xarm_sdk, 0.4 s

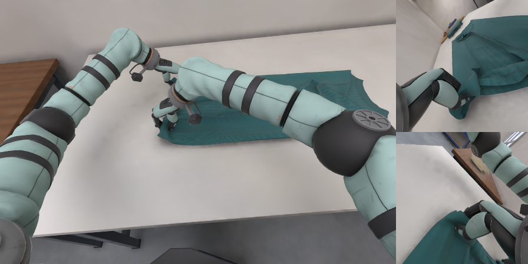R 468 237 833, 1 -1 -100, -19 98 -1, 0, tips 14 37 102, 19 49 105, 4 49 105. L 643 277 829, 4 -8 -100, -51 86 -9, 3, tips 11 -32 103, 14 -48 104, 3 -47 104. Base. Head 18 42. Camera 191 28 1268, 53 23 -81, 30 -95 -7
right.set_servo_cartesian([468.0, 236.9, 833.2, -179.6, 0.2, -169.3])
right.set_gripper_position(0)
right.move_thumb(14.2, 36.5, 101.8)
right.move_index(18.9, 49.5, 104.5)
right.move_middle(4.3, 48.9, 104.8)
left.set_servo_cartesian([643.2, 277.3, 828.6, -175.0, -0.3, -149.2])
left.set_gripper_position(27)
left.move_thumb(11.4, -32.4, 102.8)
left.move_index(13.6, -48.1, 104.4)
left.move_middle(3.3, -47.2, 103.5)
base.move(0.0, 0.0, 0.0)
head.move(18.0, 42.0)

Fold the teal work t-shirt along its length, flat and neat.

right.set_servo_cartesian([467.7, 237.0, 832.9, -179.6, 0.2, -169.3])
right.move_thumb(15.8, 55.8, 91.4)
right.move_index(16.9, 32.0, 96.4)
right.move_middle(4.3, 40.9, 101.1)
left.set_servo_cartesian([643.9, 276.9, 836.6, -175.0, -0.3, -149.2])
left.set_gripper_position(0)
left.move_thumb(15.7, -58.4, 90.1)
left.move_index(16.9, -30.1, 96.5)
left.move_middle(4.0, -39.0, 100.3)
base.move(0.0, 0.1, 0.0)
